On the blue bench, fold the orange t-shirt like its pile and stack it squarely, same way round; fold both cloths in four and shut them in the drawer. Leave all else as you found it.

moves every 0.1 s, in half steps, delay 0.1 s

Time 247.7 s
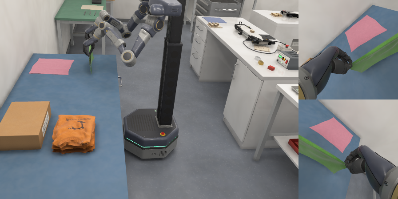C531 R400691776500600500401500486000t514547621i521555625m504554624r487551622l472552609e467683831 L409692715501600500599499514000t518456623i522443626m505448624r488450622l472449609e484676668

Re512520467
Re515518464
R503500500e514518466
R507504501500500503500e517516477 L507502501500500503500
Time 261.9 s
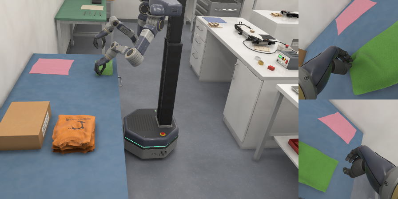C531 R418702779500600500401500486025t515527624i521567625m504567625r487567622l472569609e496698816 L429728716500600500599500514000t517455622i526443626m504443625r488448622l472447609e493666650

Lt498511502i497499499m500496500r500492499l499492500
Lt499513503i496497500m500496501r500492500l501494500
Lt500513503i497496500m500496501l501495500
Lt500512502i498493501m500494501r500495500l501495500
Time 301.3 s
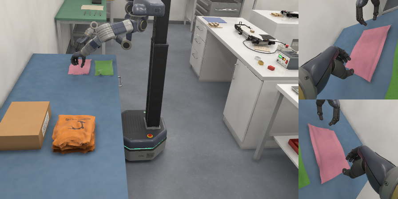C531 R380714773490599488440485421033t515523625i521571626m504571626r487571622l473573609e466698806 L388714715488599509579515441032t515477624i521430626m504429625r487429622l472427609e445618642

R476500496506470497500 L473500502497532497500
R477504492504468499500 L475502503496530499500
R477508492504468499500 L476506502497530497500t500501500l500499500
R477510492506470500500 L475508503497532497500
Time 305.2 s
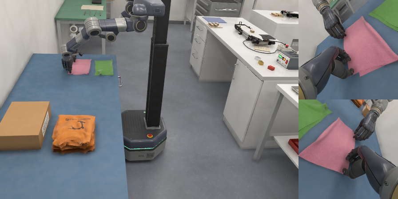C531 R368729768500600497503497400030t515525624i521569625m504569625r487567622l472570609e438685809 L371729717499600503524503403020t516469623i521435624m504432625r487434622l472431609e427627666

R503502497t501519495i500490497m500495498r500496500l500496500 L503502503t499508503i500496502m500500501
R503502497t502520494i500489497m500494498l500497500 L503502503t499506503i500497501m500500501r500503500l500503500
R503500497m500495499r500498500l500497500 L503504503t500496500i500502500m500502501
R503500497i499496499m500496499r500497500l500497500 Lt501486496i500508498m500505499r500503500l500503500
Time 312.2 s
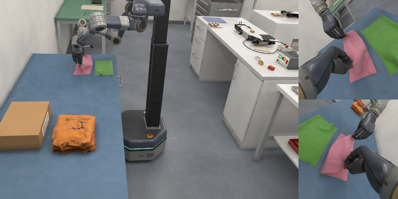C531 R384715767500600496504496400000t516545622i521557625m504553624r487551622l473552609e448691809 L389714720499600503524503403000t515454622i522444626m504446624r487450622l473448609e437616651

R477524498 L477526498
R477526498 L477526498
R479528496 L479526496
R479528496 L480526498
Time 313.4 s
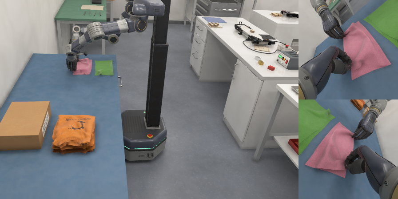C531 R374727765500600496504496400000t516545622i521556625m504553624r487551622l473552609e443689809 L379728718499600503524503403000t515454622i522444626m504446624r487450622l473448609e433630656

Rt501511495i500489496m500497499
R500502500t500508497i500492497m500498499 L500500500t502492497i498509497m500503499r500498500l499499500
R499502501t500506498i500493498m500499500 L500500497t501502501i499503499m500499500r500495500l499495500
R499500504t499503499i499495498m499500500r500501500l500501500 L500500497t500509503i499499500m500497501r500493500l500495500
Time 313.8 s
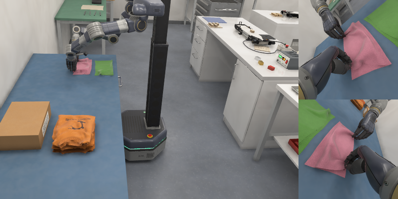C531 R374728766500600496504496400000t516544622i521556625m504553624r487551622l473552609e443689809 L379728718499600503524503403000t515454622i521444626m504445625r487448622l472447609e433630656

R499500504497502500500t499496501i500499499m500503501r500506500l500506500 L500500497503500500500t500511503i500497500m500496501r500492500l500493500
Rt499492502i500502500m500505501r500508500l499508500 L503500497t501511502i500497499m500497500r500495500l500495500
R500500503t499490502i500504500m500506501r500508500l499508500 L501500496t500508501i500497500m500497500r500496500l500495500
Rt499491501i500505500m500505500r500506500l500506500 L501500496501502501500t500508500i500497500m500497500r500497500l500496500
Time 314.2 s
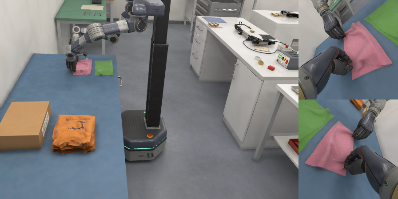C531 R373728766500600495503495400005t515538624i521558625m504558625r487558622l472560609e443689809 L379728717499600504524505403008t515465624i521441625m504441625r487441622l472439609e433631655

R499500504t500493501i500504500m500504500r500504500l501504500 L501500496t500508500i500497500m500496500r500496500l500496500
R500500506t500491501i500505500m500505500r500505500l501505500 L500500494t500509500i500496500m500496500r500495500l500495500
R500500506497500500500t500491500r500504500l500504500 Lt500509500i500496500m500496500
R501500504t500488500i500506500m500506500r500506500l500506500 L503500497501500501500t500510500i500494500m500495500r500495500l500494500
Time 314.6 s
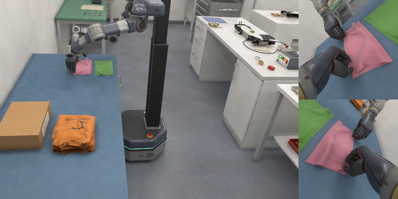C531 R373728767500600494503494400018t515531624i521563625m504563625r487564622l473566609e442688809 L379728717499600505524505403020t515472624i521437625m504437625r487436622l472434609e434632654

R500500506i500503500m500503500r500503500l500504500 L501500496t500510500m500495500r500496500
R500500506t500487500i500506500m500506500r500506500l500506500 L503500494503500500500t500511500i500494500m500494500r500494500l500494500
R500500506t500489500 Lt500510500
Rr500504500 L501500499
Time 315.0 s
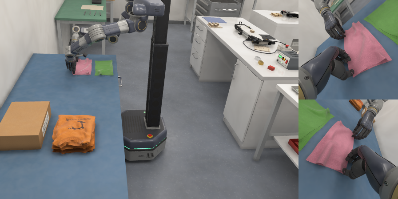C531 R373728768500600494503494400035t515520624i521569625m504569625r487570622l472572609e442688809 L379728716498600507523507403035t515480623i521430625m504430625r487430622l472428609e435633653

L501500499t501505501
R503500500t500504501l500501500 Lt500496501i500503500m500502500r500506500l500506500
Rt500507501 Lt501486499i500506499m500504499
Rt500508500 Lt500495500i500499500m500499500r500499500l500499500
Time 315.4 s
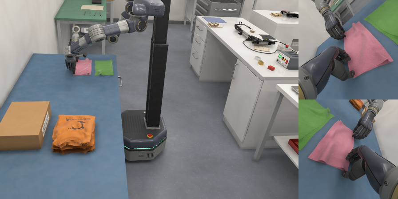C531 R373728768500600494503494400038t515518624i521571625m504571625r487572622l472573609e442688809 L379728715498600506524507403033t515479624i521432625m504431625r487433622l472431609e435633653

R503498500t500503500i500499500m500499500r500497500l500497500 Lr500495500l501495500
R503490500t500503500i500501500m500501500r500501500l500501500 L501490501t499503501
R501476501t500501500 L503480500500498500500t499504501i500498500m500498500r500497500l500497500
R503460503500502500500t500501500m500502500 L504464499497496500500t500502501
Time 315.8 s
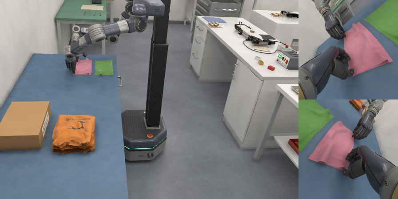C531 R373726768500600494503494400034t515522624i521571625m504571625r487572622l472573609e442688809 L379726715498600507524507403034t515478624i521429625m504429625r487428622l473426609e435631653

R504450504501506501500t500499500i500501500 L506452497497492500500i500499500
R509448508501514501500 L510450496500486500500
R514450511500520500500 L515450493500480500500
R519450512499522499500 L521450490500478500500
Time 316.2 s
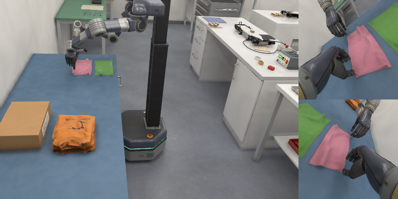C531 R374715770499600494493494400036t515522624i521572625m504572625r487572622l472574609e444689810 L380716714498600505534506406036t515479625i521428625m504428625r487427622l472426609e437619649

R521454515500522500500 L524452490500478500500
R517464514500518500500 L521462493500482500500
R513476510500510500500 L515474495500488500500
R507488507500504500500 L510488498
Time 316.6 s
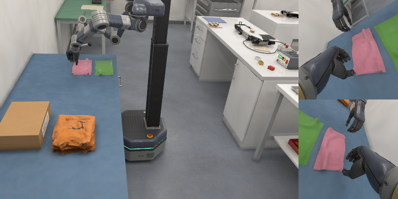C531 R378707773498600494480494402036t515522624i521572625m504572625r487572622l472574609e448691810 L385707712497600505547506412036t515479625i521428625m504428625r487427622l472426609e442609647

hold
hold
hold
L503498500
B495500501
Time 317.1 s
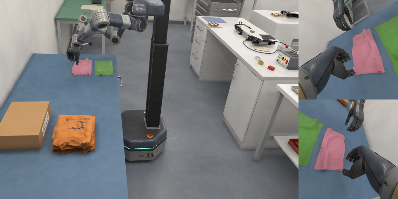C531 R378707773499600494480494402036t515522624i521572625m504572625r487572622l472574609e448691810 L385707712497600505547506412036t515479625i521428625m504428625r487427622l472426609e442608647

B487499502
B477498504
B468498506
B460497508
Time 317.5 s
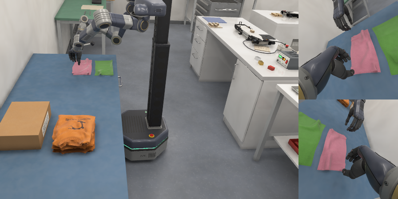C531 R384707773499600494481494402036t515522624i521572625m504572625r487572622l472574609e456691811 L392707712497600505548506412036t515479625i521428625m504428625r487427622l472426609e453608648

B454496509
B447496510
B442496511
B438495511
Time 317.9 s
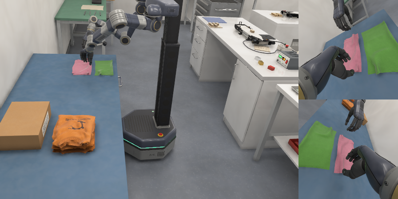C531 R405707774499600494483494402036t515522624i521572625m504572625r487572622l472574609e477691815 L415707714497600505550506414036t515479625i521428625m504428625r487427622l472426609e478608651

B435495512
B433495513
B433494513
B435494512
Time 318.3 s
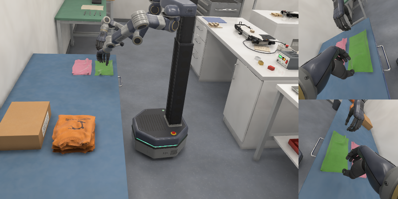C531 R434707777499600494487494401036t515522624i521572625m504572625r487572622l472574609e504691820 L446707717497600505553506416036t515479625i521428625m504428625r487427622l472426609e511608657

B437495511
B440496511
B445496511
B452496509
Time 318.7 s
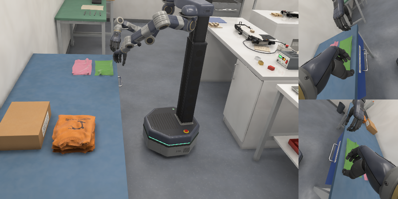C531 R460707780499600494491494401036t515522624i521572625m504572625r487572622l472574609e527691826 L474707721497600504556506418036t515479625i521428625m504428625r487427622l472426609e541608663

B459497508
B466498506
B474498505
B483499503
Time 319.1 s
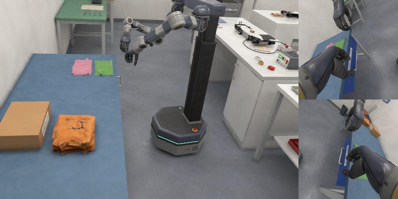C531 R476707783499600494493494400036t515522624i521572625m504572625r487572622l472574609e541691830 L492707724496600504558506419036t515479625i521428625m504428625r487427622l472426609e558608667

hold
hold
hold
hold
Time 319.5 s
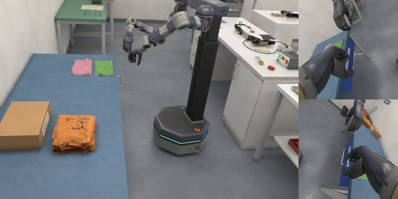C531 R479707783499600494493494400036t515522624i521572625m504572625r487572622l472574609e543691830 L494707724497600504559506419036t515479625i521428625m504428625r487427622l472426609e560608667

hold
hold
hold
hold
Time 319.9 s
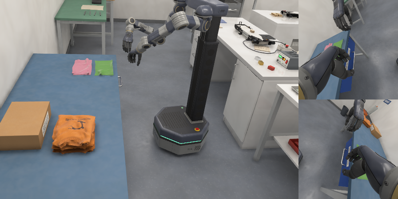C531 R479706783499600494493494400036t515522624i521572625m504572625r487572622l472574609e543691830 L495707724496600504559506419036t515479625i521428625m504428625r487427622l472426609e560608667

hold
hold
R503502497499504501500
R506506494496510501500l500501500
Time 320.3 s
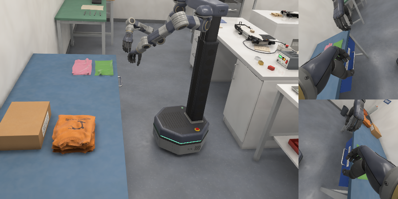C531 R479707783499600494493494400036t515522624i521572625m504572625r487572622l472574609e543691830 L494707724497600504559506419036t515479625i521428625m504428625r487427622l472426609e560608667

R504512490494516503500
R505518486493522504500t500499500i500501500m500501500r500501500
R507524481490526504500
R507524479489528506500t500499500i500501500r500501500l500501500
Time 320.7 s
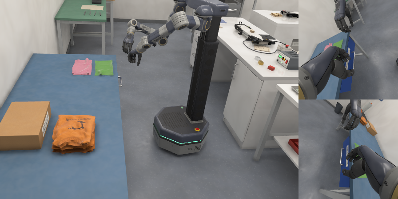C531 R479710780496599490479489403037t515521624i521572625m504573625r487573622l472575609e552695829 L494707724497600504559506419036t515479625i521428625m504428625r487427622l472426609e560608667

R507524476489528506500
R505526477490528504500t500499500i500501500m500501500r500501500l500501500
R505526477490528504500
R507526476489528506500t500499500i500501500r500501500l500501500
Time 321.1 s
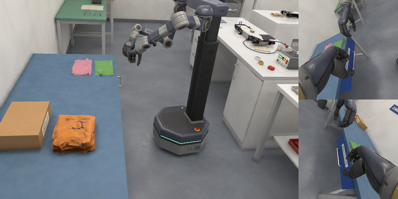C531 R480716775490598483459480411038t515520624i521573625m504574625r487574622l472576609e563698827 L494707724497600504559506419036t515479625i521428625m504428625r487427622l472426609e560608667

R507528476489530506500t500499500
R507526476489530506500t500499500i500501500m500501500r500501500l500501500
R507526476489528506500t500499500
R507528476492528506500t500499500i500501500r500501500l500501500
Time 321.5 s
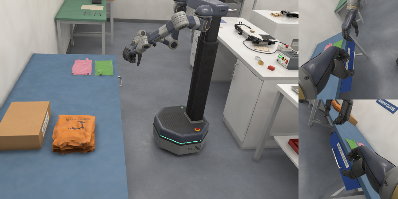C531 R481722769481596478441471424040t515520624i521574625m504574625r487575622l472577609e575700827 L494707724497600504559506419036t515479625i521428625m504428625r487427622l472426609e560608667

R508528474490530507500
R507528473490530510500
R504528473495528511500
R504528473495526511500t500499500m500501500
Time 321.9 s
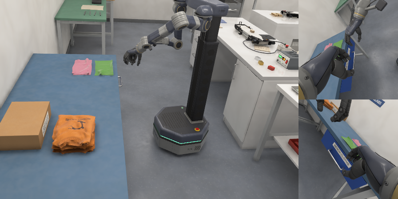C531 R481729763471593478428463441041t515519624i521575625m504575625r487576622l472577609e582699828 L494707724497600504559506419036t515479625i521428625m504428625r487427622l472426609e560608667

R502526474493524513500
R501524476495522511500
R501522476496520510500
R500520477496520510500
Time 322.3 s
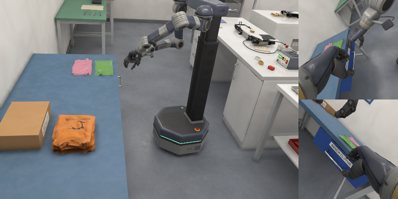C531 R481735757459589480422455456043t515518624i521575625m504576626r487576622l472578609e582699829 L494707724497600504559506419036t515479625i521428625m504428625r487427622l472426609e560608667

R497520477495522511500i500501500r500501500l500501500
R497524475495524511500
R495526470493526513500
R494524469493526513500
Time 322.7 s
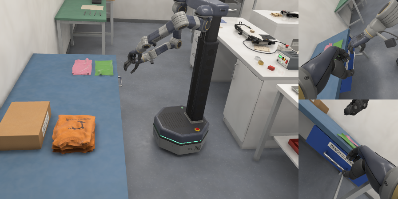C531 R480740751449585485420447471043t515518624i521576625m504576626r487576622l472578609e574700827 L494707724497600504559506419036t515479625i521428625m504428625r487427622l472426609e560608667

R494522469493524513500
R495518476493520510500
R497514483496514507500
R498506493499508504500
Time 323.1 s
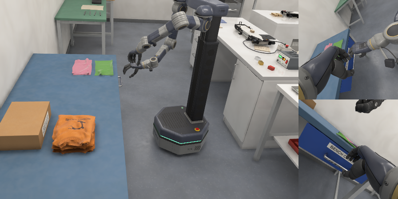C531 R478745745440579491422439487043t515518624i521576625m504576626r487576622l472578609e563698821 L494707724497600504559506419036t515479625i521428625m504428625r487427622l472426609e560608667

R500500500
R501500501
hold
Ri500499500r500499500
R497502500
